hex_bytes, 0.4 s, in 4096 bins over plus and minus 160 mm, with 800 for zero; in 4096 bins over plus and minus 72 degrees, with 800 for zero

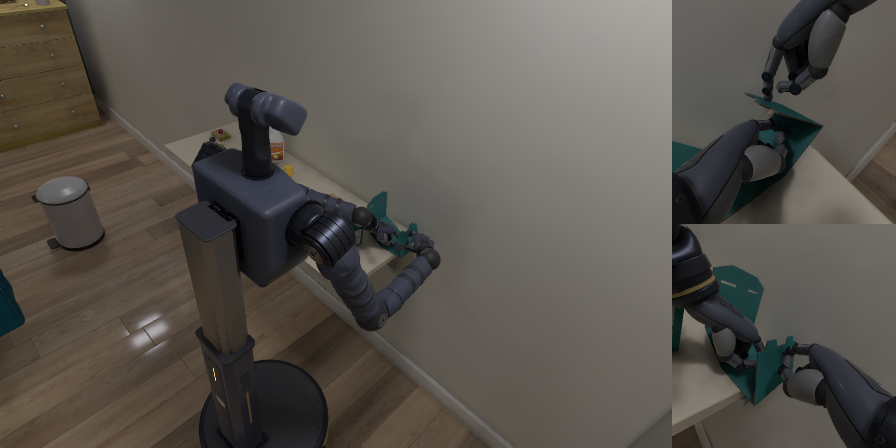R 351 1084 1174, -14 89 44, 25 -40 88, 0, tips 33 78 95, 29 110 121, 5 40 64, -10 37 59, -22 38 54. L 267 1127 1229, 10 99 5, -88 11 -47, 0, tips 33 -78 94, 29 -111 121, 5 -40 64, -10 -38 59, -22 -37 55. Base. Camera 2008, 4 64 77, 100 -6 0

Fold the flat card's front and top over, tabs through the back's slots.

7F380A808800800800FFF8008008007EC806802800800800800800800800800800800800800800800800FFF8008008007FF811813800800800800800800800800800800800800
